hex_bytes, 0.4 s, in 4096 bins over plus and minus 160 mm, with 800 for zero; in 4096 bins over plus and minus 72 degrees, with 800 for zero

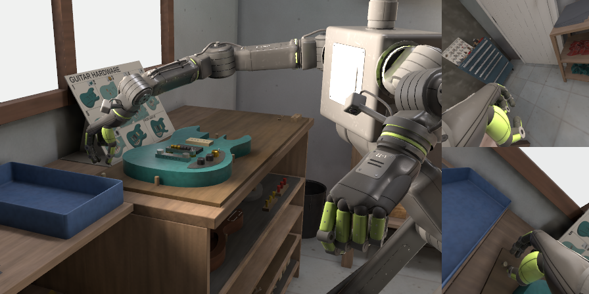R -314 423 1266, 0 100 0, -92 0 40, 22, tips 15 28 124, 24 65 125, 6 65 125, -10 40 66, -22 39 60. L 170 311 564, 0 100 0, 81 0 58, 11, tips 17 -28 106, 17 -65 108, 7 -44 74, -10 -40 66, -21 -39 59. Base. Camera 496, 0 29 96, 100 -1 0

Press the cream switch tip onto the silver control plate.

7F280A9A6800800800C4D800800800800800800800800800800800800800800800800800800800800800E17800800800800800800800800800800800800800800800800800800
